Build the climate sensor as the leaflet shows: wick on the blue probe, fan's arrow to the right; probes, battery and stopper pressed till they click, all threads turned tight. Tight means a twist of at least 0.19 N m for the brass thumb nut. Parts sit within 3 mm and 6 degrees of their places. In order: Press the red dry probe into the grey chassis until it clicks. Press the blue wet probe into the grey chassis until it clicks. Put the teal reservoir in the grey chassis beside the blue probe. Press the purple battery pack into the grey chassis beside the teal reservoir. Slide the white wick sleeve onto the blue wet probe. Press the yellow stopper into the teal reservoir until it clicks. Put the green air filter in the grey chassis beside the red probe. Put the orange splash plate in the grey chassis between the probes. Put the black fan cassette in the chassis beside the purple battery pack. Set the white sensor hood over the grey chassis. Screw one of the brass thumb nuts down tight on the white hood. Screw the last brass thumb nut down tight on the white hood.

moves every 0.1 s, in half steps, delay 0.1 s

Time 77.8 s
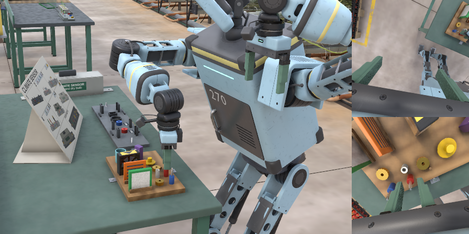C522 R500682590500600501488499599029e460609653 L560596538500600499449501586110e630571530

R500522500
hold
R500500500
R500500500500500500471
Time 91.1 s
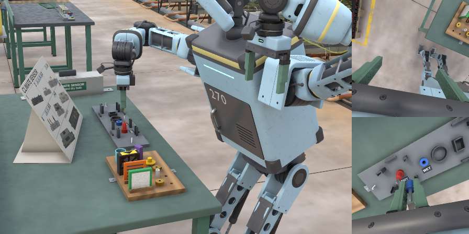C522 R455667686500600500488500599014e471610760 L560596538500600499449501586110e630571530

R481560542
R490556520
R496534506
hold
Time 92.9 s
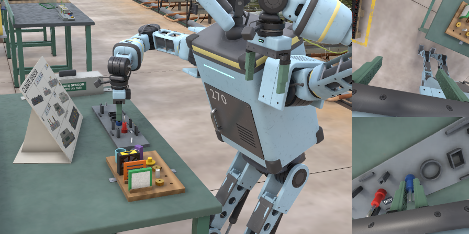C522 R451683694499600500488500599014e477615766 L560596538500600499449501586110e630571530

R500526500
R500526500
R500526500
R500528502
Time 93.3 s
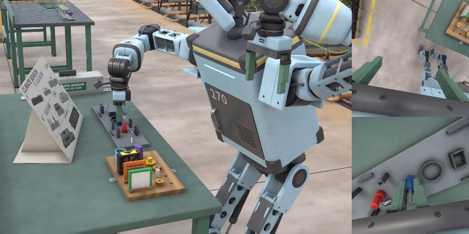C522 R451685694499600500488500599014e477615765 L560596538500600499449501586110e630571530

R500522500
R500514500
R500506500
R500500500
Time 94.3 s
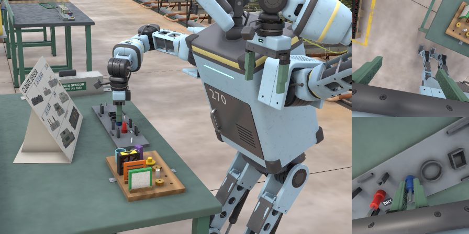C522 R451685694500600500488500599014e477615766 L560596538500600499449501586110e630571530

hold
hold
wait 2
R500470500
R500436498
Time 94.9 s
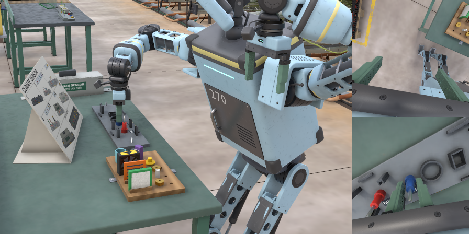C522 R451684694500600500488500599025e477615766 L560596538500600499449501586110e630571530

R502418492
R504416480
R507438450e457474465
R511466420e435464441
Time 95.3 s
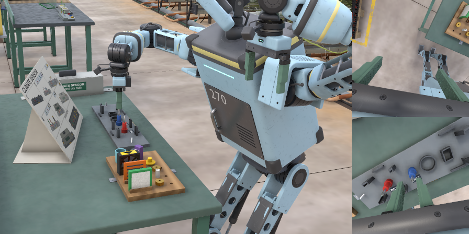C522 R451668692499600500488500599025e476613765 L560596538500600499449501586110e630571530

R510488404
R512502402500500498524
R512508402
R512512404
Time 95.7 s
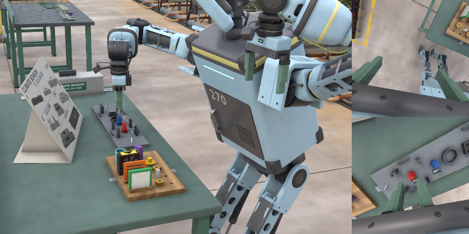C522 R453664673500600500488500599026e462606749 L560596538500600499449501586110e630571530

R512514404e452484401
R512514402e460482399
R512512404
R512510404
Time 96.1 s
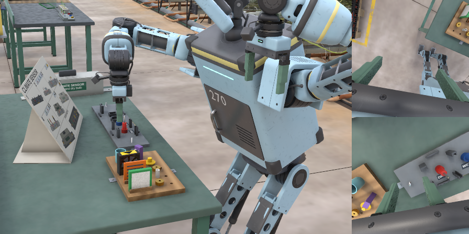C522 R456667651500600501488499599049e451602727 L560596538501600499449501586110e629572530

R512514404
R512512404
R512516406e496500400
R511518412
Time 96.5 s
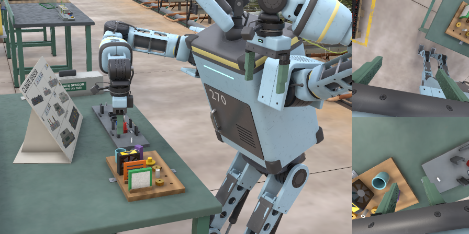C522 R459669629500600500488500599049e446602705 L560596538500600499449501586110e630571530

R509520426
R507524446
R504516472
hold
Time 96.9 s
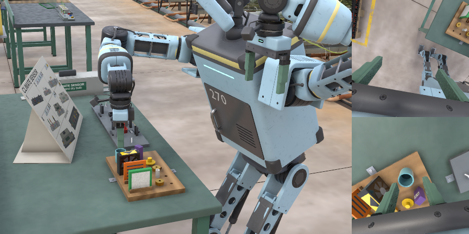C522 R461674613500600500488500599049e447604688 L560596538500600499449501586110e630571530

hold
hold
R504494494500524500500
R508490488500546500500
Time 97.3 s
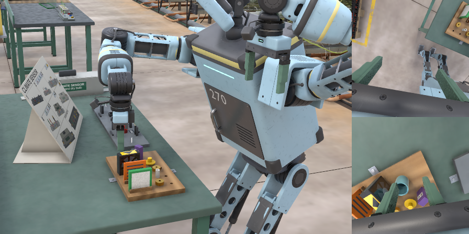C522 R462674612500600500488500599049e447605687 L560596538500600499449501586110e630571530

R510488488500554500500
R512490488500554500500
R512490488500554500500
R510488488500552500500e506484482
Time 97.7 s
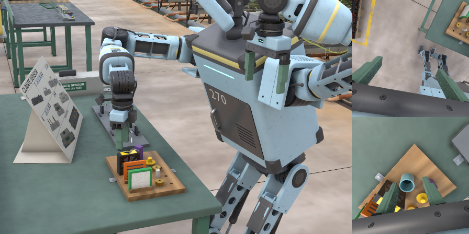C522 R464672609500600500526500597049e448604684 L560596538500600499449501586110e630571530

R510488486500548500500
R512488486500542500500
R508490490500526500500
hold
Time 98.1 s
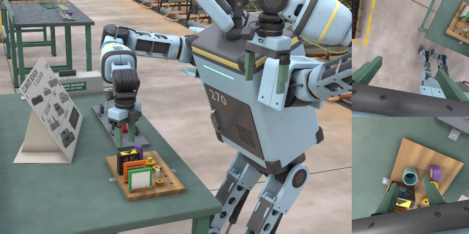C522 R466669606500600500559500581049e449601681 L560596538500600499449501586110e630571530

hold
hold
R500518500
R500536500
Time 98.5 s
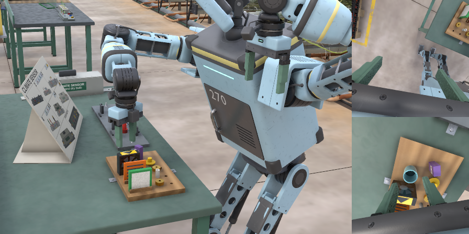C522 R466669606500600500562500578049e449601680 L560596538500600499449501586110e630571530

R500548500
R500552500
R500546502
R500534500
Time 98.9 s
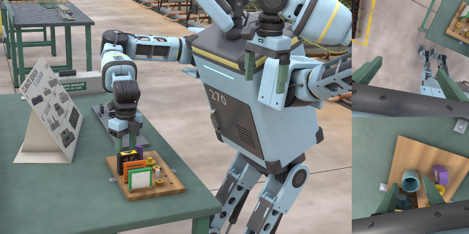C522 R467680606500600500562500578049e449606679 L560596538500600499449501586110e630571530

R500518500
hold
hold
R500498500500500502497
hold
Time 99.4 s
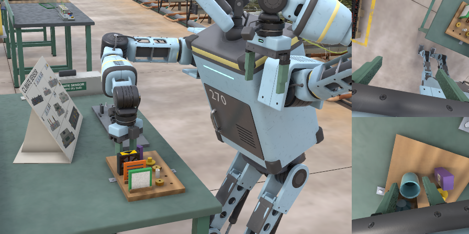C522 R467683606500600500562500578049e449609679 L560596538500600499449501586110e630571530

R500500500500500500497
hold
R500500500500500500497
hold
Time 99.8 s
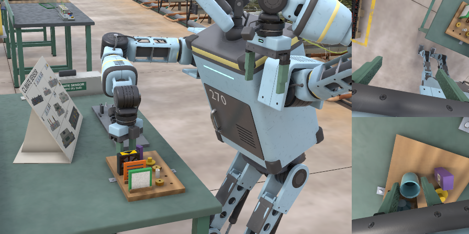C522 R467683606500600500562500578043e449608679 L560596538500600499449501586110e630571530

R500500500500500500497
hold
R500500500500500500497
hold
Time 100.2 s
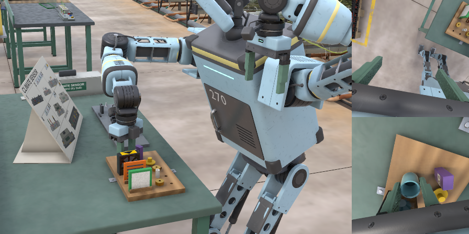C522 R467683606500600500562500578037e449608679 L560596538500600499449501586110e630571530

R500500500500500500497
hold
R500500500500500500497
hold
R500500500500500500497
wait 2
R498468502500498500500
R496438510500494500500e500460516
R493432538500488500500
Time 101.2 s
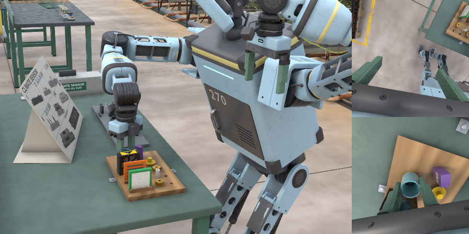C522 R466678606500600500561500579035e449607679 L560596538500600499449501586110e630571530

R489440566500484500500
R483456586500482498500
R482470594502480498500
R480478596502480500500
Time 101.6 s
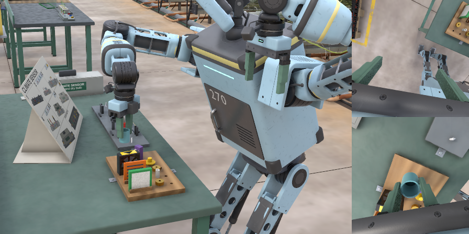C522 R463667622500600500551500586035e447600694 L560596538500600499449501586110e630571530

R480482596500482500500
R482486598500482500500e516496604
R482486598502482500500
R480486596502482500500
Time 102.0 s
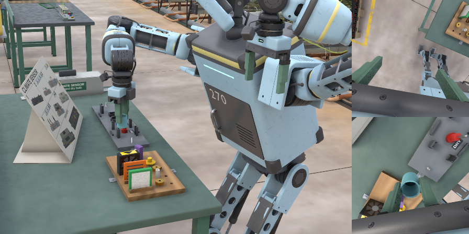C522 R459663643499600499537501593035e449599717 L560595538500600499449501586110e630571530

R480488598502480500500
R480484596500480500500
R482484598500482500500
R482484598502482500500
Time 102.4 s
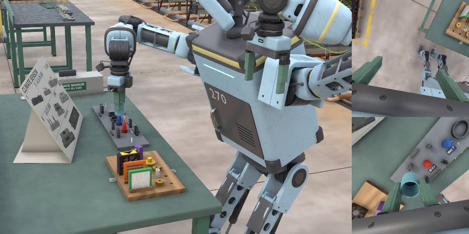C522 R454660665500600499523501597035e456602740 L560596538500600499449501586110e630571530

R482486596502482500500
R482490596502482500500
R480496598502480500500
R480516594500480500500
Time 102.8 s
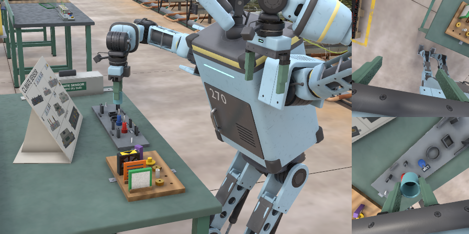C522 R450657687500600500509500600035e470608759 L560596538500600499449501586110e630571530

R483540584500482500500
R487564562502482500500e549530533
R491578540502482500500e532524519
R494574522502486500500e518516510
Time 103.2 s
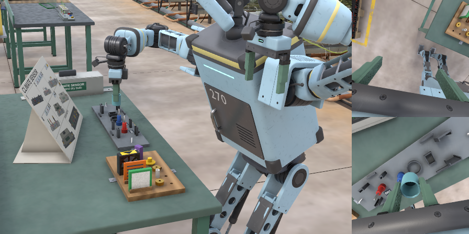C522 R447668703500600500495500600035e483615771 L560596538500600499449501586110e630571530

R498560510500490500500
R500536502500494500500
R500512500
hold
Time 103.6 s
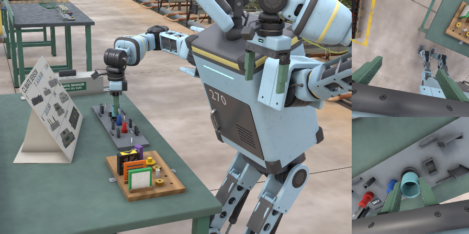C522 R446679705500600500488500599035e486617772 L560596538500600499449501586110e630571530

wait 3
R500504500
R500508498
R500510498
R500510500
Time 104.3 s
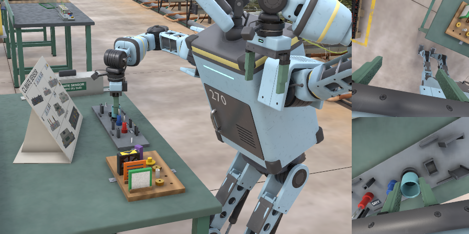C522 R446679705500600500488500599035e485617772 L560596538500600499449501586110e630571530

R500510502
R500510500
R500510500
R500510500
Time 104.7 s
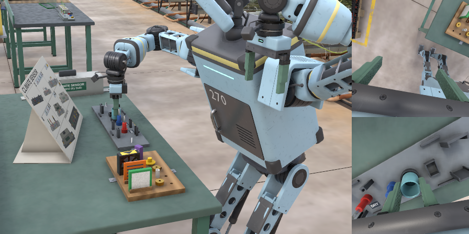C522 R446682705500600500488500599035e485617771 L560596538500600499449501586110e630571530

R500510500
R500508500
R500506500
R500502500
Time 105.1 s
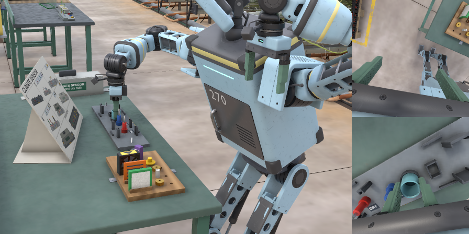C522 R446684705500600500488500599035e485617771 L560596538500600499449501586110e630571530

hold
hold
R500502500500500500510
hold
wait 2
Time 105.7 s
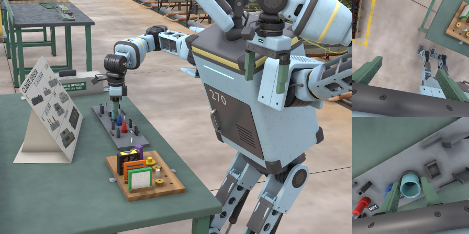C522 R446684705500600500488500599045e485617771 L560596538500600499449501586110e630571530

hold
hold
R500468500500502500500
R500436498500504500500
R504418490500512500500
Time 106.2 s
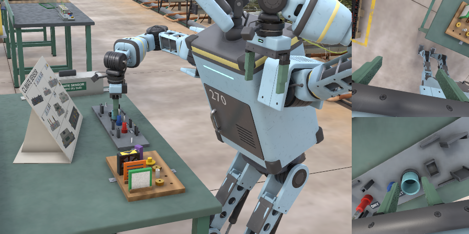C522 R446679705500600500489500599045e485617771 L560596538500600499449501586110e630571530

R508414478500520500500
R515424456500524500500
R523440434500524500497
R527466420500524500500
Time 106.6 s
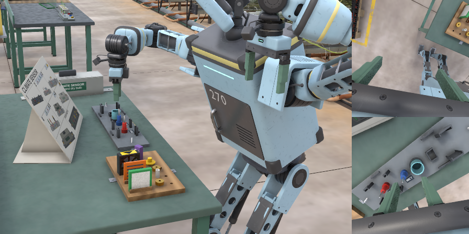C522 R449662698499600500505500600045e482614769 L560596538500600499449501586110e630571530

R531490411500524498500e435464443
R533506407500524498500e433462433
R531512407500524500500e433462425
R531516409500524500497
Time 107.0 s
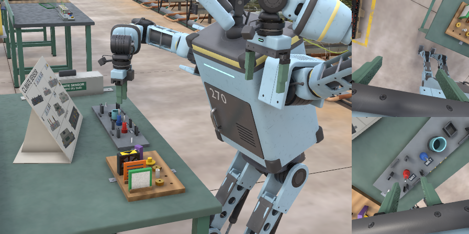C522 R456660678500600501523499597042e468607757 L560596538500600499449501586110e630571530

R530512407498524500500
R533514407498524500497
R531516407500524500500
R531516407498524500497e462484399
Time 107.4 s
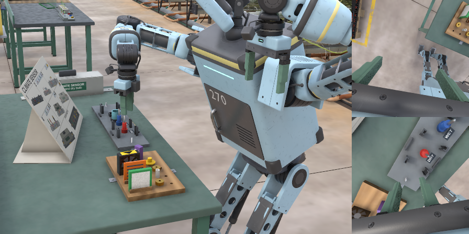C522 R463663658500600501540499592037e455602737 L560596538500600499449501586110e630571530

R530516407498524500500e470486398
R531514409500524500496e478488392
R531514409500522500500
R531518411498522500500
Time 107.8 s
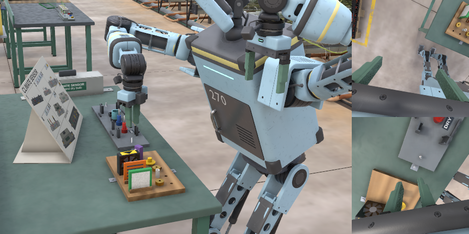C522 R470666638500600501556499583030e448598713 L560595538500600499449501586110e630571530

R529520416498522500500
R523524432498518500500
R517526450498514500500
R510516474
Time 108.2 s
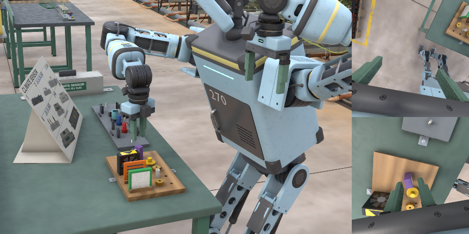C522 R476671621500600500568500574030e447600692 L560596538500600499449501586110e630571530

hold
R500500500500500500500
hold
R500502500
R498520502500498500500e500504498
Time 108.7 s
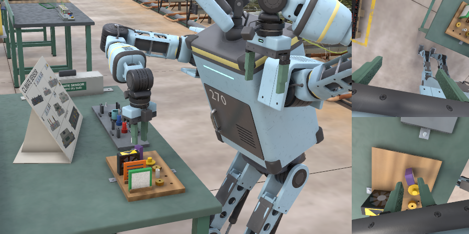C522 R476673618500600500569500572030e447602688 L560596538500600499449501586110e630571530

R498540502500496500500
R500546500
R500540500500498500500
R500522500
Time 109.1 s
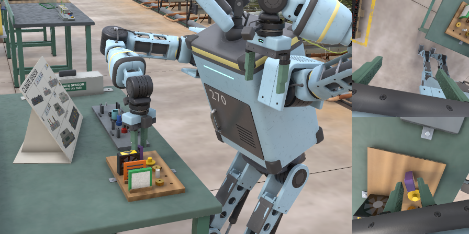C522 R476680619500600500568500573030e447605687 L560596538500600499449501586110e630571530

hold
hold
R500500500500500500470
hold
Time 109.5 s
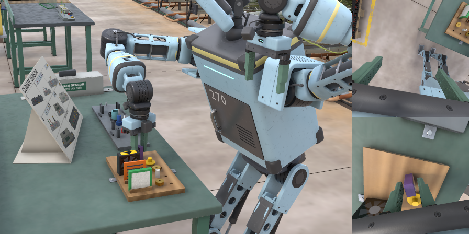C522 R476683619500600500568500574030e447606687 L560596538500600499449501586110e630571530

hold
hold
hold
hold
R498468502500496500500
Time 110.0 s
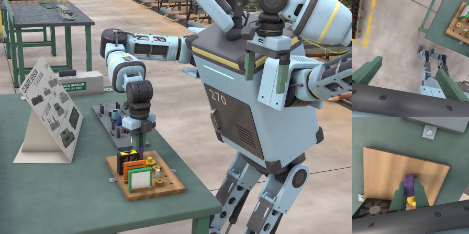C522 R476683619500600500568500574016e447606687 L560596538500600499449501586110e630571530

R496436506500490500500
R492420522500482500500
R485424546500476500500e503454558
R475440568500474500500e501470584
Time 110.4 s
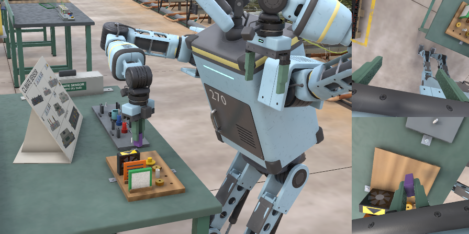C522 R475669622500600500560500580016e447601691 L560596538500600499449501586110e630571530

R471462584500474500500e504492596
R467484593502474500500e508500604
R468494595502474500500
R468498595500474500500
